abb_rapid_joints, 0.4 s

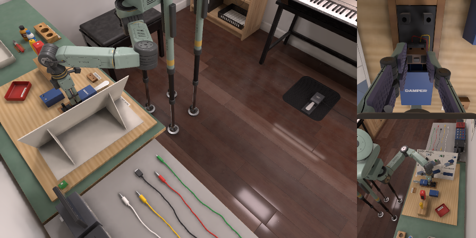R joints -68 101 81 109 76 95 138, 675 98 70, 0 0 -100, -1 -100 0, 27. Torso joints 563. Base. Camera 833 966 941, -40 -41 -82, -72 70 -1
MoveAbsJ [-68.4,101.3,80.8,109.3,76.2,94.8,138.1], vmax, fine, tool0;
g_MoveTo 27.2;
Set_torso [562.7];
Set_base [0.0,0.0,0.0];

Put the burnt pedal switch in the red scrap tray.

MoveAbsJ [-61.3,104.8,80.2,101.8,73.4,96.5,130.1], vmax, fine, tool0;
g_MoveTo 18.4;
Set_base [0.0,0.2,0.0];
